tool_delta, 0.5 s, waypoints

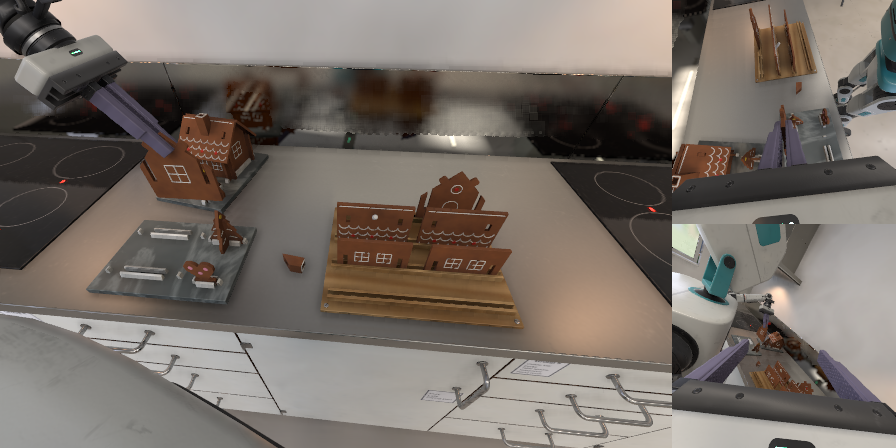R 286 41 -36, -68 7 73, 67 -35 66, 128. L -290 237 432, 57 82 -5, -9 1 -100, 7. Base. Head 25 44. Camera 455, 0 70 71, 100 0 0

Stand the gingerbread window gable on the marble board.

R500500500 L427517482500499500501 B500500500 E500500
